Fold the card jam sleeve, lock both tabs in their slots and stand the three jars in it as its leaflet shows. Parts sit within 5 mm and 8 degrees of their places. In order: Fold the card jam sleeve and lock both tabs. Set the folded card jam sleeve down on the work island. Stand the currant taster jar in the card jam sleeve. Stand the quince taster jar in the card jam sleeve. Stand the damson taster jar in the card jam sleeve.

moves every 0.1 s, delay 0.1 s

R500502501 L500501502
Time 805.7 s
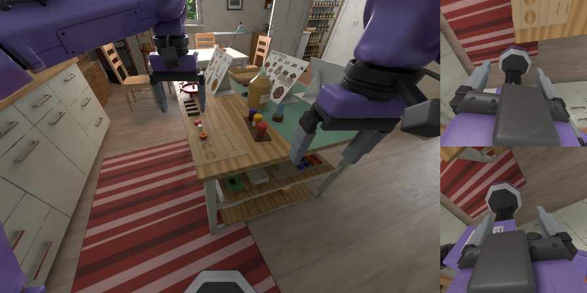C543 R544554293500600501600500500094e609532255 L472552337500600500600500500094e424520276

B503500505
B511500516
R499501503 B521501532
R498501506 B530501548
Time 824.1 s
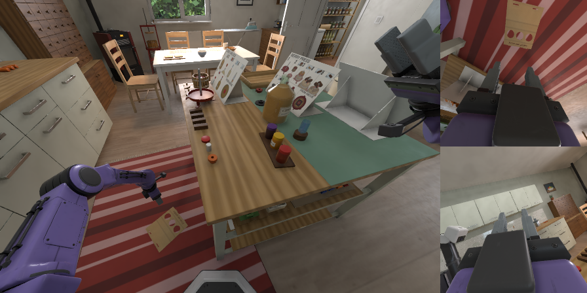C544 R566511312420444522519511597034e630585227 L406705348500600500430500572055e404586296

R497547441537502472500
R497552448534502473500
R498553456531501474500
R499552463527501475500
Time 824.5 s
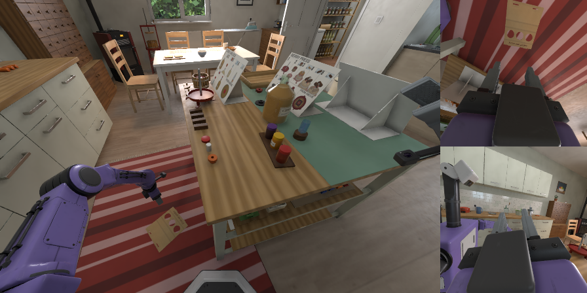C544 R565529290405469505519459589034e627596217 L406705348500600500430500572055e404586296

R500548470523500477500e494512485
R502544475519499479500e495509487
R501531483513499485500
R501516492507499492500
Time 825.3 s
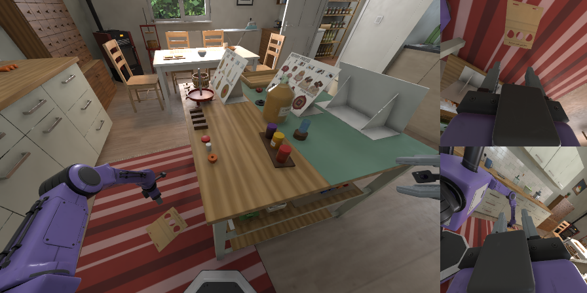C544 R566548278400500500500429571034e624600211 L406705348500600500430500572055e404585296

hold
R499501499
R498501498
hold
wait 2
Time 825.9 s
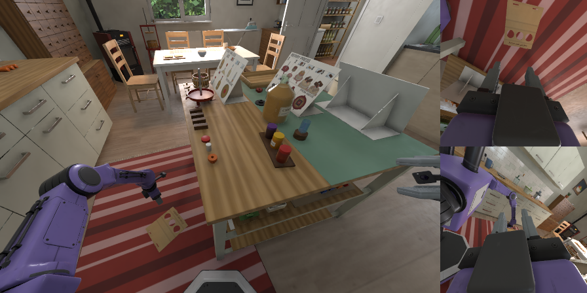C544 R566548277400500500500429571034e624601211 L406705348500600500430500572055e404585296

hold
R500503500 L499503501
R500506500e501502502 L499506500e497501499
R500510500e501506502 L500510500e497505499
R499513501e502511503 L500514500e498509499
R499516501e502514503 L500517501e499512500
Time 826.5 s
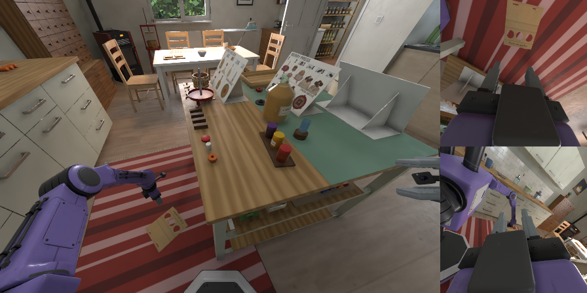C544 R566548277400500500500429571034e624602211 L406705348500600500430500572055e403586296

R499520500e502517503 L499521501e499515500
R500524500e501521502 L500524501e499519500
R500527500e500523501 L500528500e500522500
R499530501e499523500 L500531500e501524500
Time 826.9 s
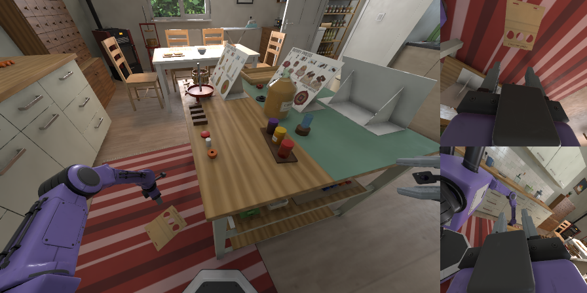C544 R566548277400500500500429571034e624602211 L406705348500600500430500572055e403587296

R499527500e500521500 L499528500e501522500
R499524500e501520501 L500524501e499519500
R500522500e502520502 L500523501e499517500
R500525500e502521502 L500525500e499519500
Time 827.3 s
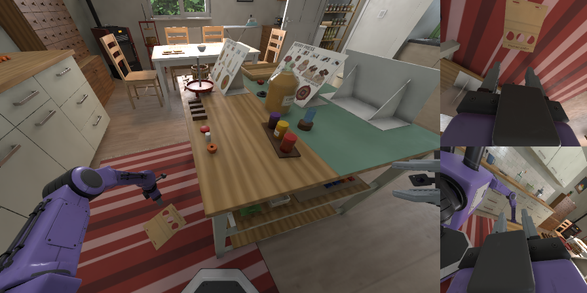C544 R566550277400500500500429571034e624603210 L406707348500600500430500572055e404589296

R500525501e502523503 L499526501e499520500
R499526500e501523503 L499526501e499520500
R499525500e501523502 L499526501e499520500
R499526500e501522501 L500526500e499520500
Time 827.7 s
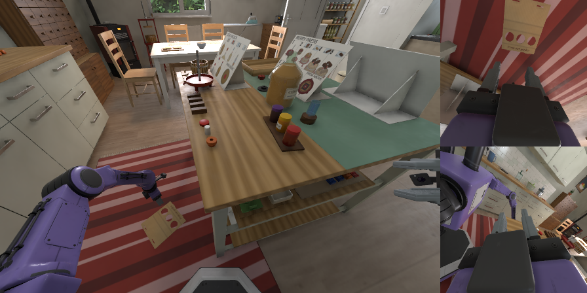C544 R566549277400500500500429571034e624603210 L406707348500600500430500572055e404589296

R500525501e502522503 L500525500e499519500
R500525501e502523503 L500526500e499520500
R499526500e501523502 L500527500e499521500
R499526500e501522502 L500526501e499521500
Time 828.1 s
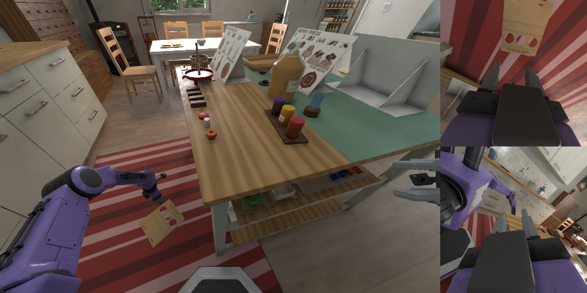C544 R566549277400500500500429571034e624603210 L406707348500600500430500572055e404588296

R499525500e501522502 L500525501e499519500
R500524500e502522503 L500524500e499518500
R500525500e501523503 L500526500e499520500
R500525500e501522502 L499526500e499520500
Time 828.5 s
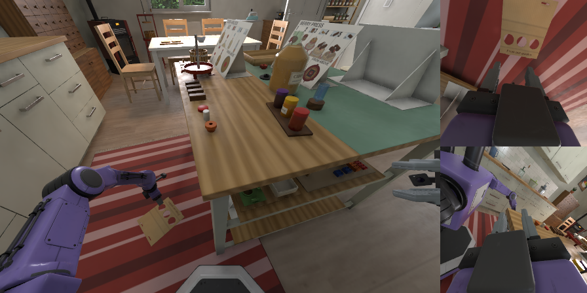C544 R566549277400500500500429571034e624603210 L406707348500600500430500572055e404588296

R499524500e501521502 L499525501e499520500
R499524500e501520502 L500524501e499518500
R499522500e502519503 L500522500e499517500
R500524501e502520502 L500524500e499518500
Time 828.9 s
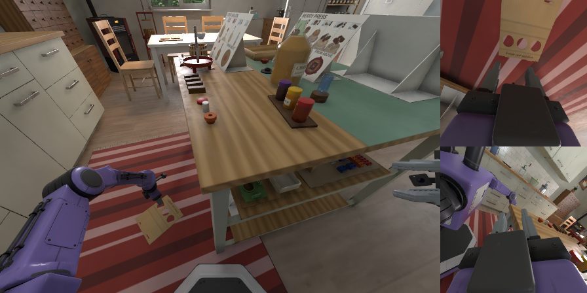C544 R566550277400500500500429571034e624602210 L406707348500600500430500572055e404588296

R500524500e502521503 L500525500e499519500
R500525500e501523503 L500527500e499521500
R499524500e501522503 L500525501e499519500
R499525500e501521502 L499525501e499519500
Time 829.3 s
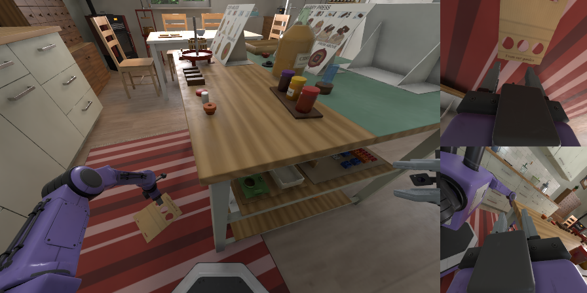C544 R566549277400500500500429571034e624603210 L406707348500600500430500572055e404589296

R499526500e501522502 L500526501e499520500
R500526500e501522502 L500526500e499520500
R500523501e502521503 L500524500e499518500
R500524501e502521503 L499525500e499518500
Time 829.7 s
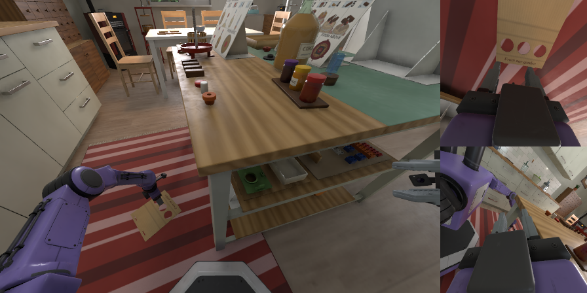C544 R566550277400500500500429571034e624603210 L406707348500600500430500572055e404589296

R499525500e501522503 L500526501e499520500
R499525500e501522502 L500525500e499520500
R500522500e501520502 L500523500e498517500
R500522500e502519502 L499522500e499516500
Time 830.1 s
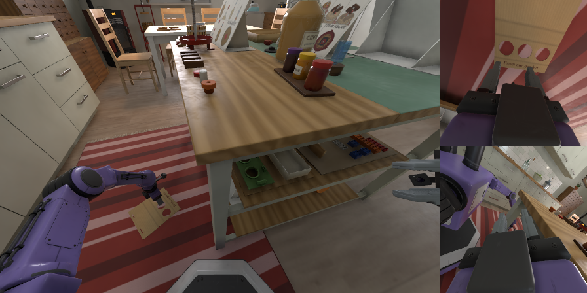C544 R566550277400500500500429571034e624602210 L406707348500600500430500572055e404587296

R500524500e502521502 L500525501e499519500
R499526500e501523502 L500526501e499521500
R499525500e501522503 L500525501e499520500
R499523500e502521503 L500523500e499517500
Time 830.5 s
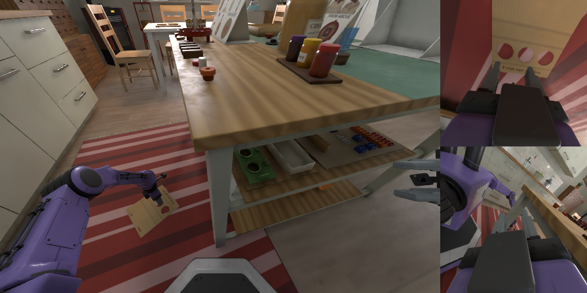C544 R566550277400500500500429571034e624602210 L406707348500600500430500572055e404587296

R500520500e503520505 L500520500e498514500
R500516501e503516505 L500517500e497511500
R500512500e502511504 L499512501e498507500
R499508500e501506503 L500509500e498504501
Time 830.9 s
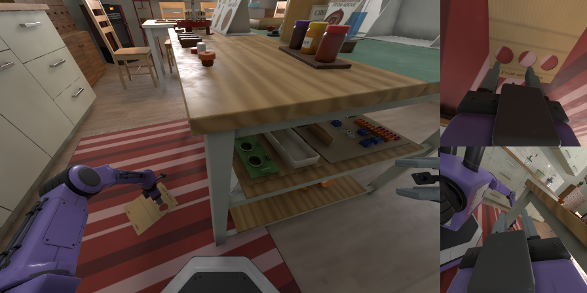C544 R566548277400500500500429571034e624601211 L406705348500600500430500572055e403586296

L500506500
hold
R500502500
hold
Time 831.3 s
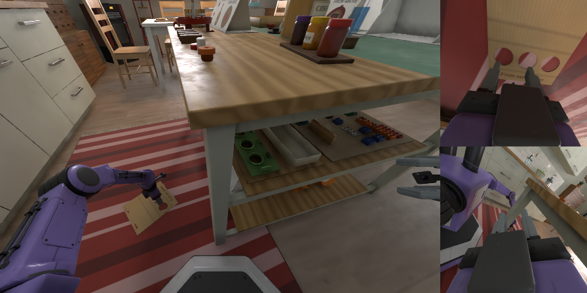C544 R566548277400500500500429571034e624601211 L406705348500600500430500572055e403586296

hold
hold
L499511502500499500500
L499520503
L499529504500499500500
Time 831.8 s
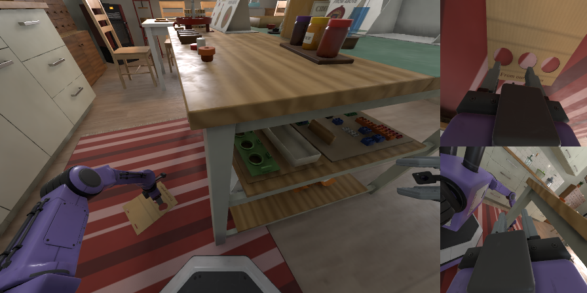C544 R566548277400500500500429571034e624601211 L405708348500600500430500571055e404589296

L499530504500499500500
L498526503
L499520502
L499515501
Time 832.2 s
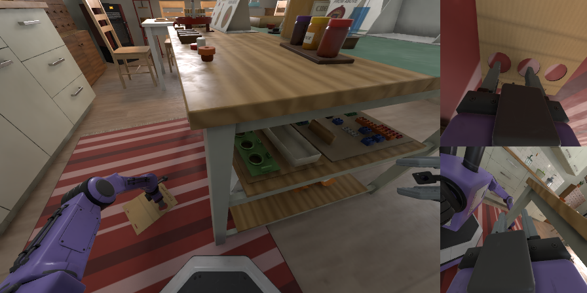C544 R566548277400500500500429571034e624601211 L405717349500600500429500570055e408600295

L500513500
L500509501
hold
hold
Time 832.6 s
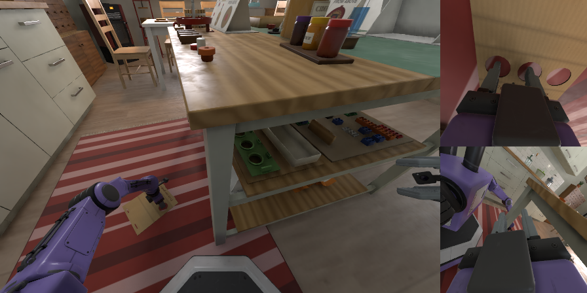C544 R566548277400500500500429571034e624601211 L405720349500600500429500570055e409603294

hold
L500502501
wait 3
L500501500500500500495
hold
L499501501500500500495
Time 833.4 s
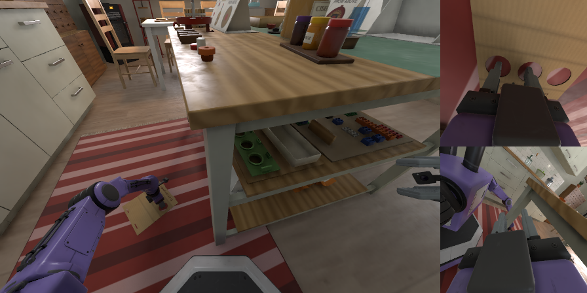C544 R566548277400500500500429571034e624601211 L405720349500600500429500570050e409603294

hold
L500502501500500500495
hold
L500502500500500500495
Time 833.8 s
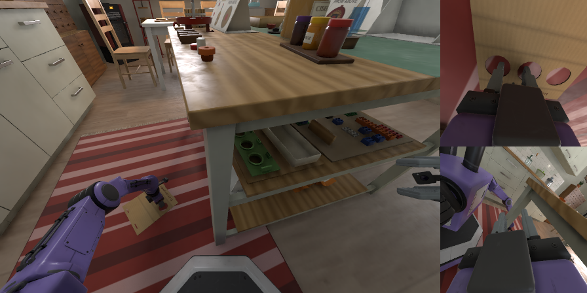C544 R566548277400500500500429571034e624601211 L405720349500600500429500570041e409603294

hold
L499502501500500500495
L500502501
L500502501500500500495
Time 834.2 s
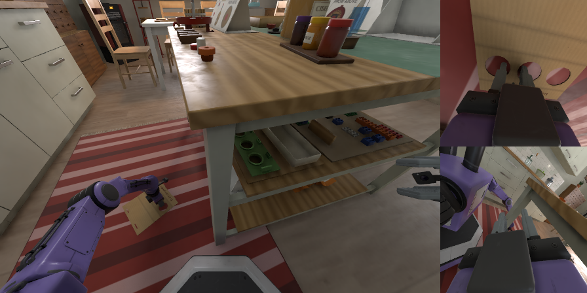C544 R566548277400500500500429571034e624601211 L405720349500600500429500570026e409603294

hold
L500502501500500500495
hold
L500502500500500500495
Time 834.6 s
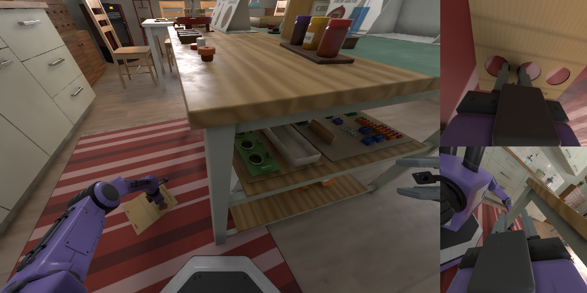C544 R566548277400500500500429571034e624601211 L405720349500600500429500570023e409603294

hold
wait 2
L500495501
L500486501
L500476501
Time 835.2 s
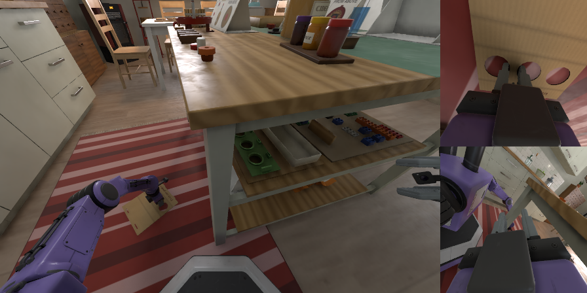C544 R566548277400500500500429571034e624601211 L405716349500600501429499570023e408600295

L499470500e486462503
L499466500
L500464501
L500464501
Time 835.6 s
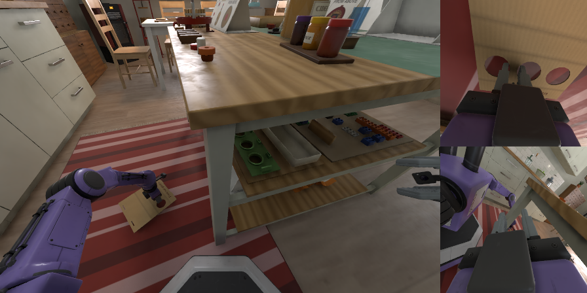C544 R566548277400500500500429571034e624601211 L405703349500600501429499570023e404586296

L500464500
L500465500
L500467500e492468494
L499473500e492476494
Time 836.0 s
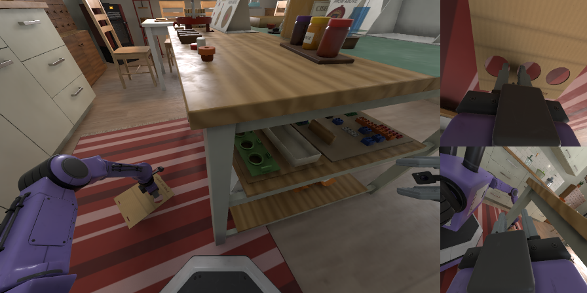C544 R566548277400500500500429571034e624601211 L405691349500600501429499570023e401573295

L500480501
L500490500
L500497500
hold
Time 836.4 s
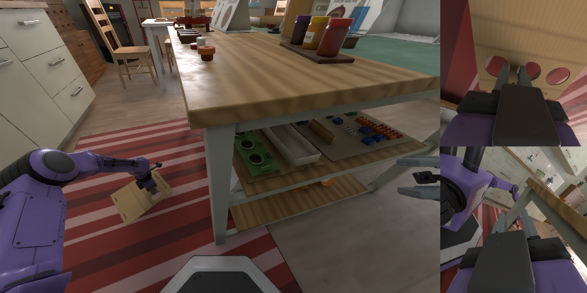C544 R566548277400500500500429571034e624601211 L405685349500600500429500570023e400569293

L500501501
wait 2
R499498500e501494502 L500499500e499494499
R499495500e501491502 L500495500e499490499
R499491500e501486502 L500491500e499486499
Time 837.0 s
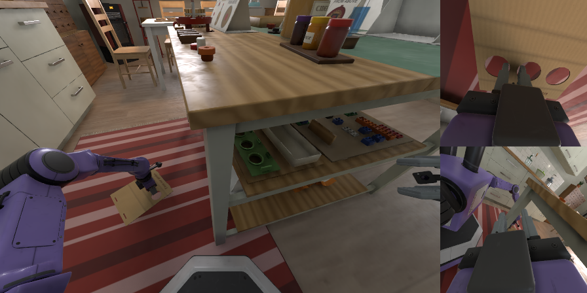C544 R566548277400500500500429571034e624601211 L405685349500600500429500570023e400569293

R500488500e501484502 L500487500e500482499
R500483500e501480502 L500484501e500479499
R500480500e501477502 L500480501e500475499
R500477501e502474503 L499477500e499473499
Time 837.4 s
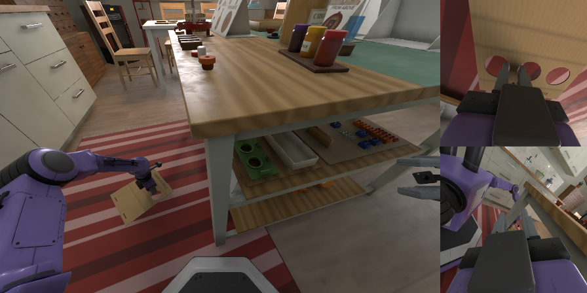C544 R566547277400500500500429571034e624602211 L405685349500600500429500570023e400570293

R500474501e503473505 L499474500e499470498
R499474500e502474505 L500475500e499471498
R499474500e502474504 L500475500e499471499
R500477500e501474502 L500478500e500473499
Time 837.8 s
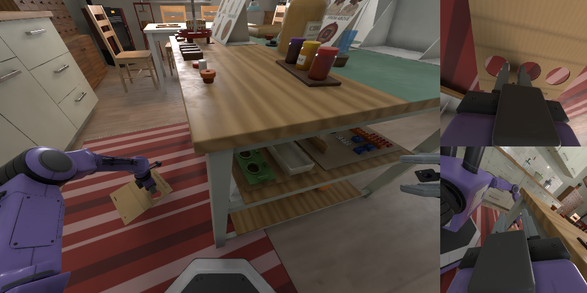C544 R566546277400500500500429571034e625600212 L405683349500600500429500570023e400567293

R500478500e501475502 L500479500e500474499
R500479500e501476502 L500479500e500474499
R499479500e501476502 L500479500e499474499
R500479500e501475502 L500479500e499474499
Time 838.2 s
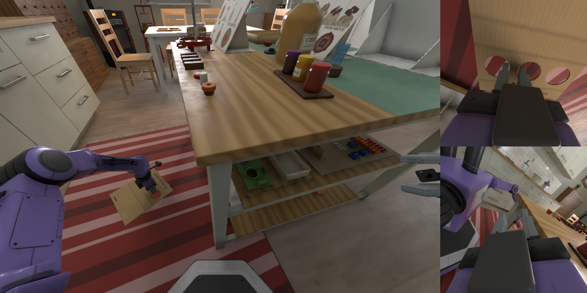C544 R566546277400500500500429571034e625601212 L405683349500600500429500570023e400568293

R500479500e501475501 L500480500e500475499
R500480500e501477502 L500480500e500475499
R499480500e501477503 L500480500e500475499
R499479500e501477503 L499479501e499475499
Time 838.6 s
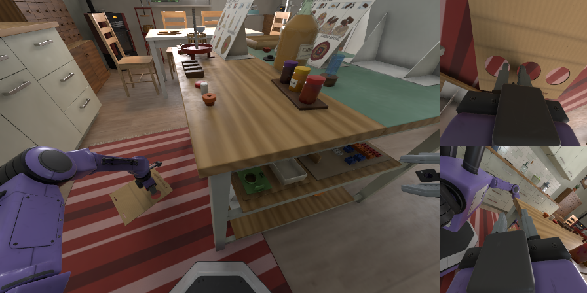C544 R566546277400500500500429571034e625601212 L405683349500600500429500570023e400568293

R499479500e501476502 L499479501e499475499
R500479500e501476502 L500479500e499475499
R500479501e501476502 L500479500e500474499
R500479501e501475502 L500479500e500474499
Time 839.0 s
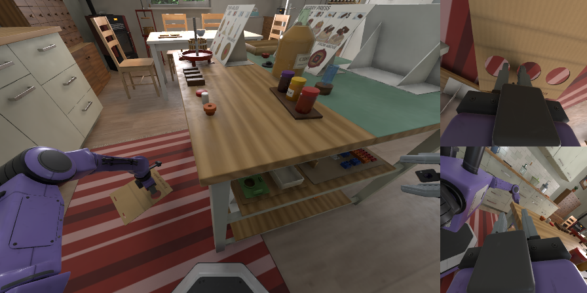C544 R566546277400500500500429571034e625600212 L405683349500600500429500570023e400567293

R499479500e501475502 L500479500e500474499
R499480500e501477501 L500481500e500476499
R499480500e501477502 L500480500e500476499
R500481500e501478502 L499482501e500477499
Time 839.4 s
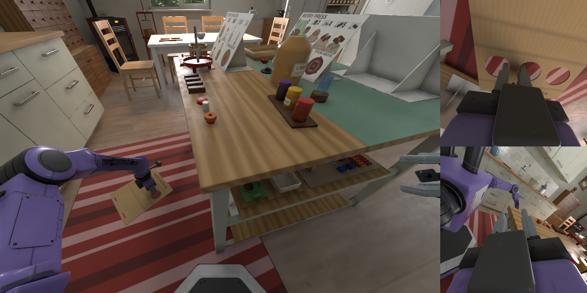C544 R566546277400500500500429571034e625600212 L405683349500600500429500570023e400567293

R500480500e501478503 L499481500e499476499
R500479500e501477503 L500480500e499475499
R499479500e501475502 L500479500e499474499
R499479500e501475502 L500479501e500474499
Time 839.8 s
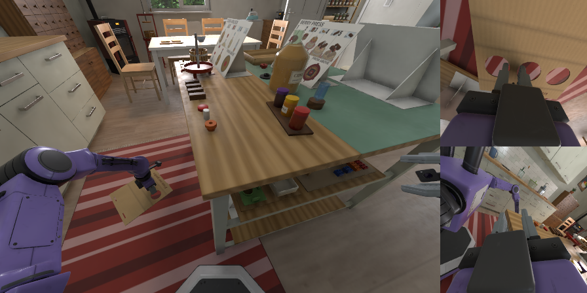C544 R566546277400500500500429571034e625600212 L405683349500600500429500570023e400567293

R500479500e501476502 L500480500e500475499
R500479501e501476503 L500480500e500475499
R500478500e501475503 L500478500e499473499
R499477500e501474502 L499477501e499472499
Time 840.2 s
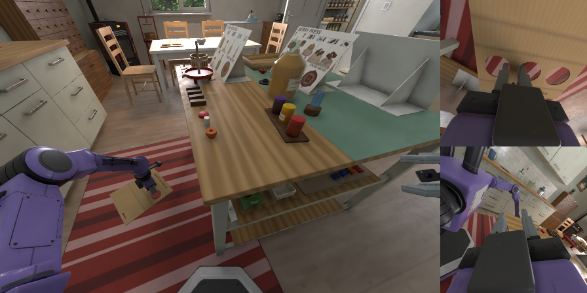C544 R566546277400500500500429571034e625600212 L405683349500600500429500570023e400567293

R499477500e501473502 L499477500e500472499
R499479501e501475501 L500479500e500474499
R500479501e501476502 L500479500e500474499
R500478500e501475502 L500478501e499474499
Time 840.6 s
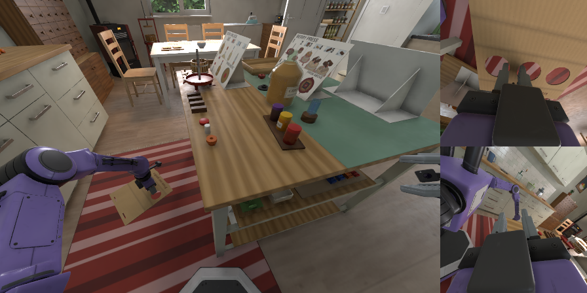C544 R566546277400500500500429571034e625600212 L405683349500600500429500570023e400567293

R500477500e501474502 L499477500e499473499
R499477500e501474502 L500477500e499472499
R499477500e501474502 L500477500e500472499
R499477500e501474502 L500478501e500473499
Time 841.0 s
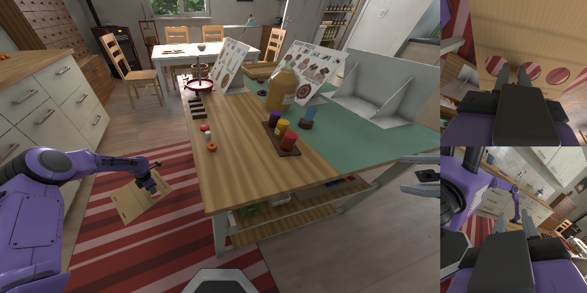C544 R566546277400500500500429571034e625600212 L405683349500600500429500570023e400567293

R499477500e501474502 L500478500e500473499
R499478500e501474502 L500478500e500473499
R500480500e501476502 L499480500e500475499
R500482500e501478501 L499483501e500478500
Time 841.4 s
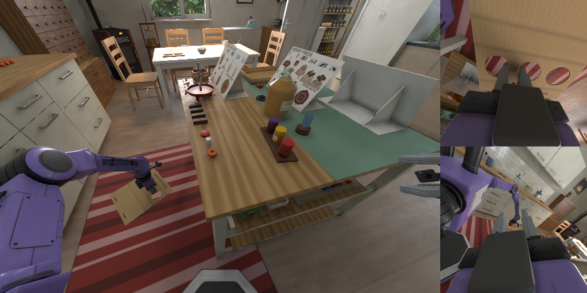C544 R566546277400500500500429571034e625601211 L405683349500600500429500570023e400568293

R500485501e500480500 L500486500e500481500
R499489501e500483500 L500490500e500484500
R499494500e500489501 L500494500
hold
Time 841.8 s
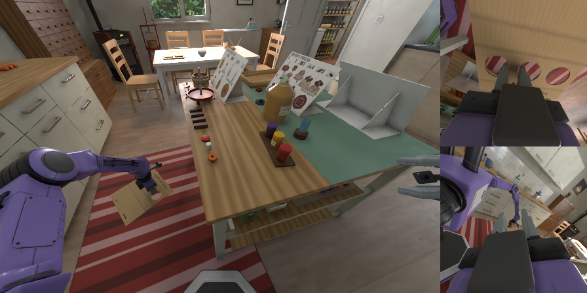C544 R566548277400500500500429571034e624601211 L405685349500600500429500570023e400569294

L500499501
hold
hold
hold
